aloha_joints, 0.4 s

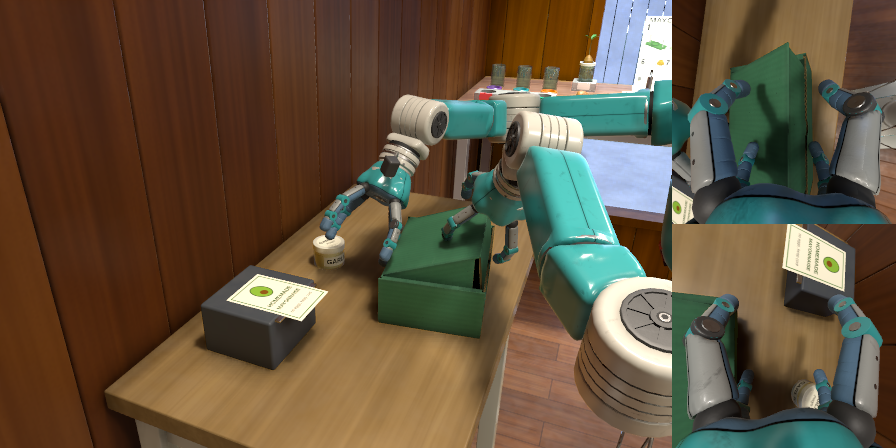R joints 79 34 -55 79 76 -60 107, 618 -19 97, 40 53 -74, 69 -71 -14, 118, tips 0 -66 123, 65 0 124, 0 65 124, -66 0 123. L joints 79 35 -54 110 -103 69 -63, 433 -47 123, 19 -61 -77, -89 -44 13, 97, tips 0 55 123, 54 0 123, 0 -56 123, -55 0 123. Torso joints 370. Base. Camera 537 741 486, 13 -90 -42, -99 -14 -2
[1.373, 0.604, -0.937, 1.915, -1.802, 1.199, -1.094, 0.77, 0.000, 0.055, 0.123, 0.054, 0.000, 0.123, 0.000, -0.056, 0.123, -0.055, 0.000, 0.123, 1.375, 0.596, -0.967, 1.381, 1.321, -1.046, 1.866, 0.94, 0.000, -0.066, 0.123, 0.065, 0.000, 0.124, 0.000, 0.065, 0.124, -0.066, 0.000, 0.123, 0.370, 0.000, 0.000, 0.000]

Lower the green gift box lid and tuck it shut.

[1.391, 0.572, -0.917, 1.824, -1.656, 1.250, -1.114, 0.86, 0.000, 0.056, 0.123, 0.056, 0.000, 0.123, 0.000, -0.065, 0.122, -0.057, 0.000, 0.123, 1.376, 0.596, -0.967, 1.382, 1.319, -1.045, 1.870, 0.94, 0.000, -0.066, 0.123, 0.066, 0.000, 0.123, 0.000, 0.066, 0.124, -0.066, 0.000, 0.123, 0.369, 0.000, 0.000, 0.000]
